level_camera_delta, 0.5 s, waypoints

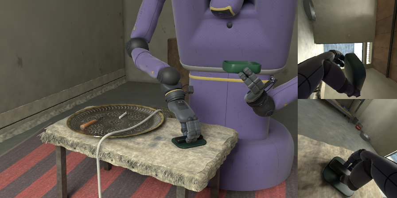R 120 367 861, 2 100 0, 38 -1 -93, 21, tips 17 24 104, 26 61 106, 7 61 106. L 261 152 822, -71 -71 1, 2 -1 100, 71, tips 17 1 106, 26 -86 107, 7 -86 107. Camera 688, 0 27 96, 100 1 0

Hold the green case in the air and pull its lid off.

R498499501501500500506t500496500i500503500m500503500 L500500500500500500485t505447490i500543491m500524499
